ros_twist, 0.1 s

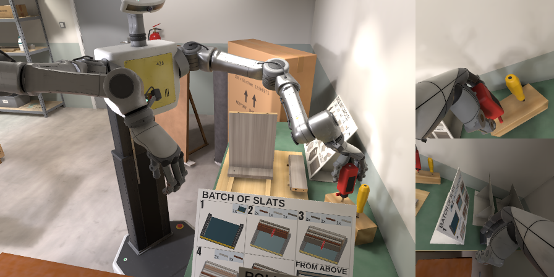R 649 -293 1108, -17 0 -99, 97 17 -17, 41, tips 14 22 134, 24 80 136, 6 77 135, -12 79 131. L 830 317 909, 4 -3 -100, -51 -86 1, 68, tips 12 -9 134, 25 -93 136, 7 -93 135, -11 -93 132. Base. Camera 1162 -593 1509, -68 58 -45, 66 75 -3

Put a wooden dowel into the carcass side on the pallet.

right_twist: {linear: {x: 0.000, y: 0.000, z: 0.000}, angular: {x: 0.00, y: 0.00, z: 0.00}}
right_gripper: {position: 0.060}
right_thumb: {thumb_x: -0.012, thumb_y: -0.112, thumb_z: -0.018}
right_index: {index_x: -0.021, index_y: 0.105, index_z: -0.014}
right_middle: {middle_x: -0.002, middle_y: -0.063, middle_z: -0.186}
right_ring: {ring_x: 0.010, ring_y: -0.144, ring_z: -0.182}
left_twist: {linear: {x: 0.000, y: 0.000, z: 0.000}, angular: {x: 0.00, y: 0.00, z: 0.00}}
left_gripper: {position: 0.068}
left_thumb: {thumb_x: 0.000, thumb_y: 0.000, thumb_z: 0.000}
left_index: {index_x: 0.000, index_y: 0.000, index_z: 0.000}
left_middle: {middle_x: 0.000, middle_y: 0.000, middle_z: 0.000}
left_ring: {ring_x: 0.000, ring_y: 0.000, ring_z: 0.000}
cmd_vel: {linear: {x: 0.000, y: 0.000}, angular: {z: 0.00}}
